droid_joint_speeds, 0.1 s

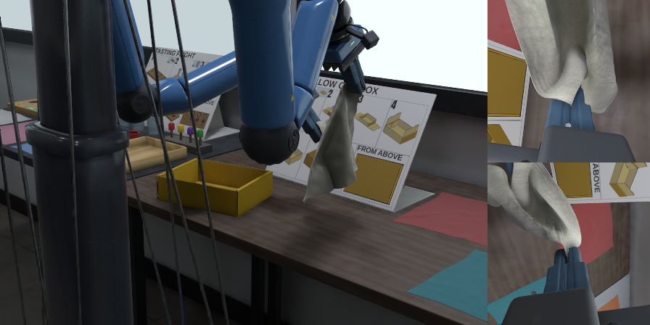R joints -14 1 141 -11 -113 -81, 452 -162 319, 51 -5 -86, 86 -2 51, 2. L joints -21 5 106 32 -87 -78, 468 -58 192, 15 -63 -77, -95 13 -29, 4. Torso joints 757. Base. Camera -687 -894 553, 70 65 -29, 68 -73 1

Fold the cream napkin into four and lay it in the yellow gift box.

[0.14, -0.21, 0.06, 0.07, 0.15, -0.19, 0.99, -0.36, -0.19, 0.57, -0.75, -0.18, 0.62, 0.98, 0.000, 0.000, 0.000, 0.00]
